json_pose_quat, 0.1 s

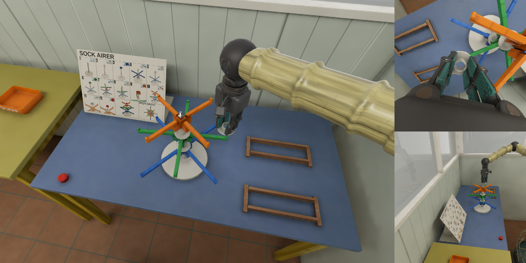R 695 -293 1038, 0 -1 -100, 53 85 0, 25. Camera 273 -302 1552, 58 14 -80, 25 -97 1
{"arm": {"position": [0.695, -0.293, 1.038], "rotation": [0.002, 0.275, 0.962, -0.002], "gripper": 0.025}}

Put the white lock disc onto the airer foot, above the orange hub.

{"arm": {"position": [0.688, -0.250, 1.069], "rotation": [-0.003, 0.283, 0.959, -0.001], "gripper": 0.000}}
